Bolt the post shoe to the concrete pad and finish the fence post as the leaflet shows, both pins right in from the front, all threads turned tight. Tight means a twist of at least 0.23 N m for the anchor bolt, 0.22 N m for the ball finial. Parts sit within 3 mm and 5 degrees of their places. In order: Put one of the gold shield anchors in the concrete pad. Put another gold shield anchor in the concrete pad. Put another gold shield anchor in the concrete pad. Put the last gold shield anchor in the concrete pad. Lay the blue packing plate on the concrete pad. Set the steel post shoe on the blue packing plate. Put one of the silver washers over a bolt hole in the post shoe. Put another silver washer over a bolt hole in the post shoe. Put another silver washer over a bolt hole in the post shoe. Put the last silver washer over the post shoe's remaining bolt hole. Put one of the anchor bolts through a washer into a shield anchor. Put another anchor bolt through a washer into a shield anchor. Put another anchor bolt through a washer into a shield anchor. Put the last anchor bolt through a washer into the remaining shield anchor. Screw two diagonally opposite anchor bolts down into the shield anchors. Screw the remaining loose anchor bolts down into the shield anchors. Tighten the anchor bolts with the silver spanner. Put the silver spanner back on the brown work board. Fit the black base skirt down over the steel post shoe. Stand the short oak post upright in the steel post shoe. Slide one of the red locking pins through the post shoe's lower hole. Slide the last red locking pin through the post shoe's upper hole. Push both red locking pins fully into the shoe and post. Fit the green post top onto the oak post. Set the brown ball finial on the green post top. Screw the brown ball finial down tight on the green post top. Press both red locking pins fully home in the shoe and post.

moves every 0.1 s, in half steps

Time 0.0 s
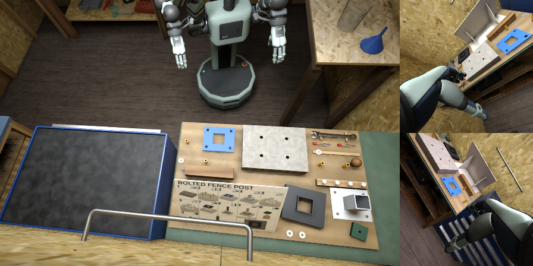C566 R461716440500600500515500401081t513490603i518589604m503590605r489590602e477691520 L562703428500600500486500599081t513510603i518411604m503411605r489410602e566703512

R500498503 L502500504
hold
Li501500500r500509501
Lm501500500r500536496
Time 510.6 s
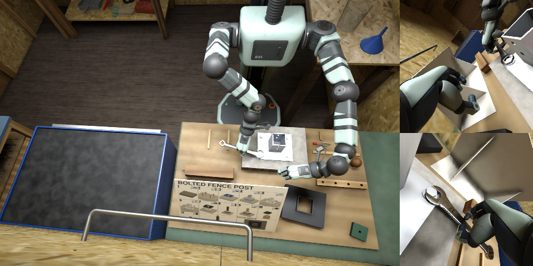C566 R527762336498600498464498407007t514525591i515550593m505538553r492536547e498669390 L566744303466594498594534506019t514483591i514438592m505464562r492466555e621698371

R506496518500520500500t501509496i502491494
R507496519500524500500
R508498518500524500500
R510498519500524500500
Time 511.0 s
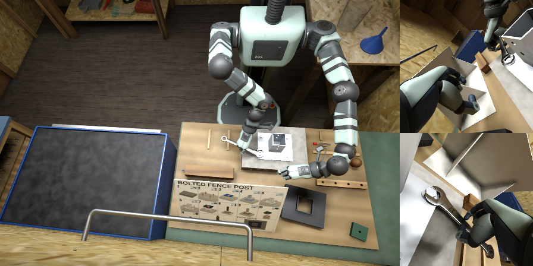C566 R529762339498600499449498414007t514525591i515551593m505538553r492537546e504669389 L566744303466594498594534506019t514483591i514438592m505464562r492466555e621698371

R510498519500522500500
R507496514500514500500e526500501
hold
hold
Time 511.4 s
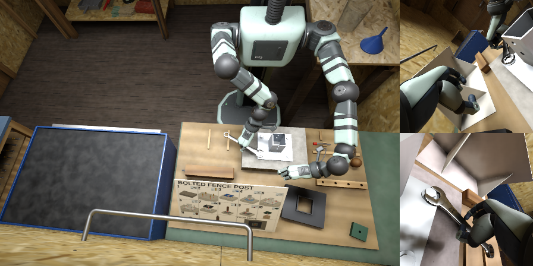C566 R530762342498600499440498420007t514525591i515551593m505538553r492537547e509669389 L566744303466594498594534506019t514483591i514438592m505464562r492466555e621698371

hold
R505498510500510500500e521498503
R508498515500518500500e536496504
R508496512500512500500e526496504
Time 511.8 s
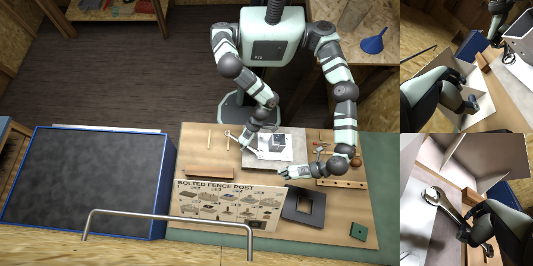C566 R531762343498600500435499424007t514525591i515551593m505538553r492537547e512669389 L566744303466594498594534506019t514483591i514438592m505464562r492466555e621698371

hold
hold
hold
hold
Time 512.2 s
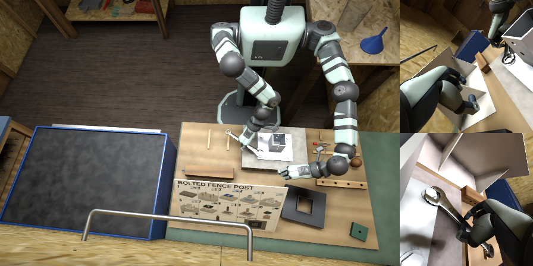C566 R531762343498600500434499425007t514525591i515551593m505538553r492537547e514668390 L566744303466594498594534506019t514483591i514438592m505464562r492466555e621698371

R506498508500510500500
R509498513500518500500e528506501
R508498512500514500500e524502502
R505496507
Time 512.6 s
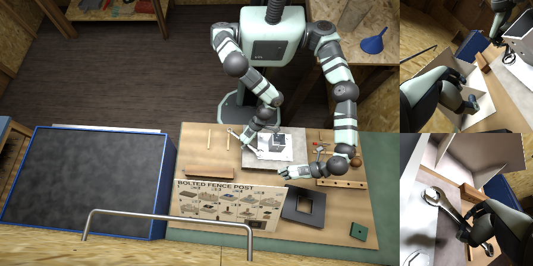C566 R532762344498600500427499431007t514526591i515551593m505538553r492537547e517668390 L566744303466594498594534506019t514483591i514438592m505464562r492466555e621698371

hold
hold
R508498509500508500500e519502503
R512498513500518500500e533500508
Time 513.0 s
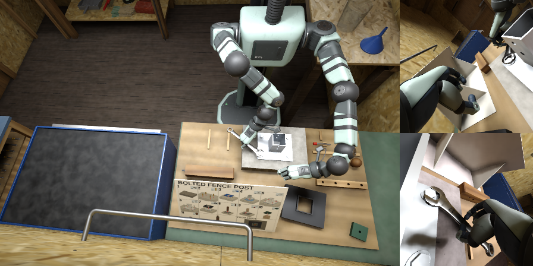C566 R532762345498600501425499433007t514526591i515551593m505538553r492537547e519668390 L566744303466594498594534506019t514483591i514438592m505464562r492466555e621698371

Re526500507
R505496507498504499500
hold
R502498504500500500500
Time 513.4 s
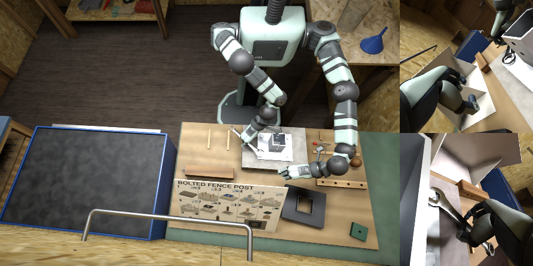C566 R533762346498600500421499438007t514526591i515552593m505538553r492537547e522668391 L566744303466594498594534506019t514483591i514438592m505464562r492466555e621698371

hold
hold
R497498497500486500500
R491498492500476500500
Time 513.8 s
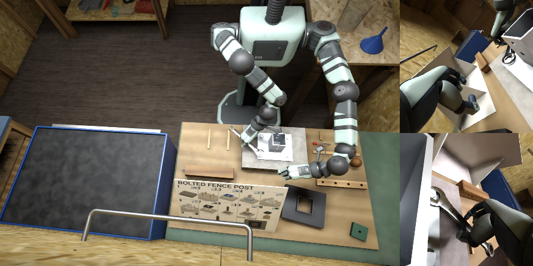C566 R533762345498600500424498435007t514526591i515552593m505538553r492537547e521667391 L566744303466594498594534506019t514483591i514438592m505464562r492466555e621698371

R492496493500482500500
R494498498
hold
hold
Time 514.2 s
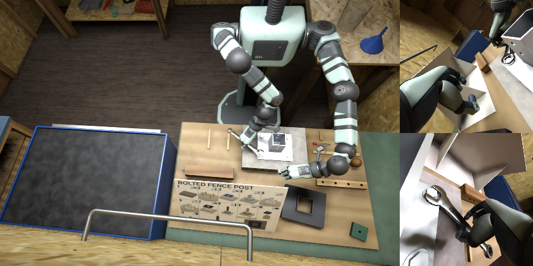C566 R532762344497600500429498429007t514525591i515551592m505538553r492537547e519666391 L566744303466594498594534506019t514483591i514438592m505464562r492466555e621698371

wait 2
R497498503
R496498505
R492498506
R489496506
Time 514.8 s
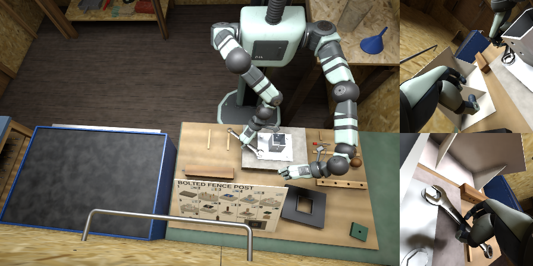C566 R532762345497600500429498429007t515525591i515551592m505538553r492537547e519666391 L566744303466594498594534506019t514483591i514438592m505464562r492466555e621698371

R489496506
R491498508
R489498509
R488498508
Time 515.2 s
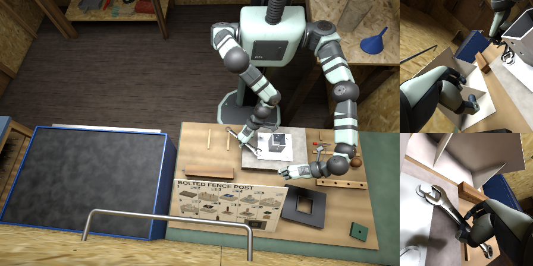C566 R529762346497600500429498429007t515525591i515550592m505538553r492537547e517665392 L566744303466594498594534506019t514483591i514438592m505464562r492466555e621698371

R488498508
R488498508
hold
hold
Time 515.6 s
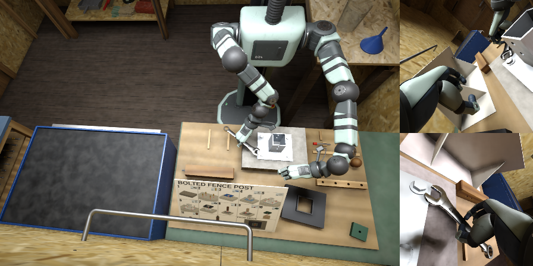C566 R528762347497600500429498429007t515525591i515550592m505538553r492537547e516665392 L566744303466594498594534506019t514483591i514438592m505464562r492466555e621698371

hold
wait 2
R489498501500490500500
R479498500500480500500
R473496498500476500500
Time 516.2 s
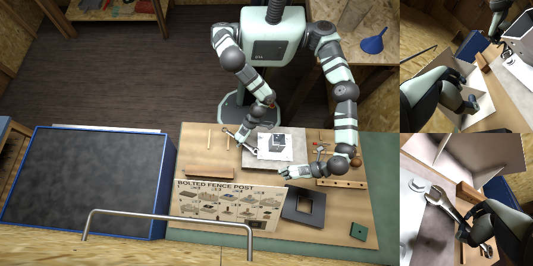C566 R526762346497600500433498426007t515525591i515550592m505538553r492537547e513663392 L566744303466594498594534506019t514483591i514438592m505464562r492466555e621698371

R474496496499474502500
R480496496499472502500
R484498497500472500500
R488498495500468500500
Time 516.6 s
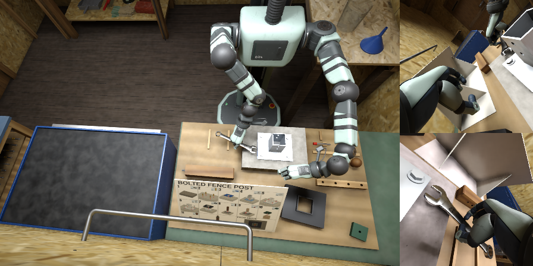C566 R521762345496600499452497412007t515525591i515550592m505538553r492537547e505661393 L566744303466594498594534506019t514483591i514438592m505464562r492466555e621698371

R494498495500464500500
R497498495500464500500
R498498493500464500500
R495498493500462500500
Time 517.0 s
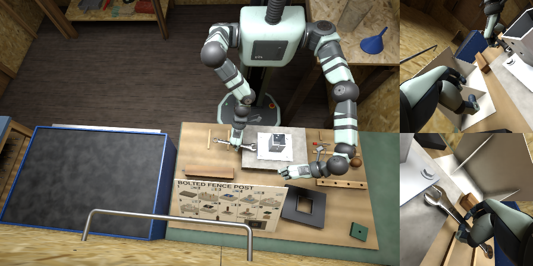C566 R520762343496600498478497403007t515525591i515550592m505538553r492537547e496659395 L566744303466594498594534506019t514483591i514438592m505464562r492466555e621698371

R497498495501462498500
R497498495501462498500
R500498494500462500500
R504498495500462500500
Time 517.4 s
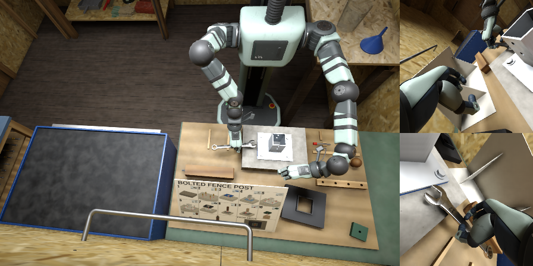C566 R519761341497600497503497400007t515525591i515550592m505538553r492537547e486660398 L566744303466594498594534506019t514483591i514438592m505464562r492466555e621698371

R507498498500462500500
R509498502500462500500
R510498504500462500500
R511498502500464497500
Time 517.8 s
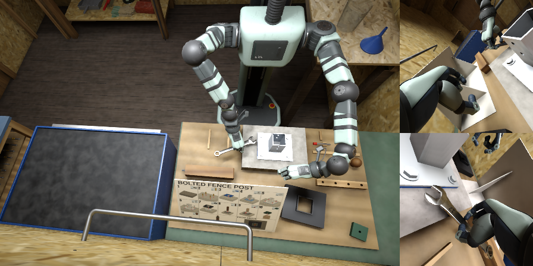C566 R521761341497600496535497406007t515525591i515550592m505538553r492537547e480661400 L566744303466594498594534506019t514483591i514438592m505464562r492466555e621698371

R513498503500464497500
R513498503500462500500
R516498503500462500500
R516496506500462500500e492514493
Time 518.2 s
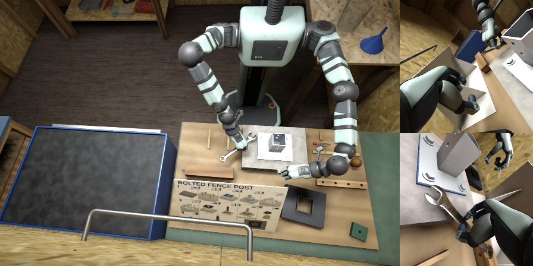C566 R524761340499600495560497420007t515525591i515550592m505538553r492537547e477663400 L566744303466594498594534506019t514483591i514438592m505464562r492466555e621698371

R516498509500462503500e498512493
R518498510499464504500
R522496511499464504500
R524496515500464506500
